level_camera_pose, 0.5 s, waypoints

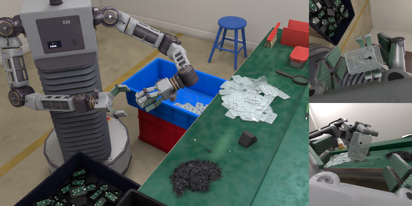R -152 856 1139, 96 -20 -20, -8 49 -87, 112. L -77 852 1116, -87 43 -24, -29 -84 -45, 79. Camera 1023, -2 61 79, 100 3 0
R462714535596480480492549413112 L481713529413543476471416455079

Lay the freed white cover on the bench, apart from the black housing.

R455715536596480481493549413112 L504719526432568472443427461070
